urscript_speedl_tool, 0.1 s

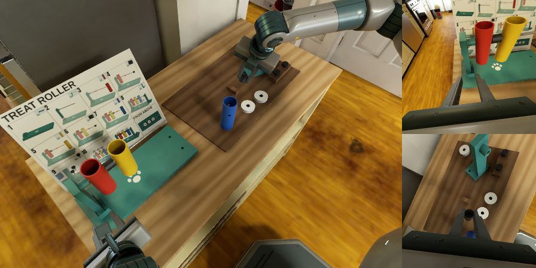R 159 604 633, -8 94 33, 86 23 -45, 25. L -244 635 134, -53 67 51, 69 0 72, 40. Base. Camera 1623, 0 84 54, 100 0 0

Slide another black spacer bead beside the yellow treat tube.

speedl(in_tool([-0.178, -0.102, -0.089, 0.22, -0.63, 0.12]), a=5) # right
rq_move(255) # right
speedl(in_tool([0.000, 0.000, 0.000, 0.00, 0.00, 0.00]), a=5) # left
rq_move(176) # left
set_base([0.000, 0.000, 0.00])
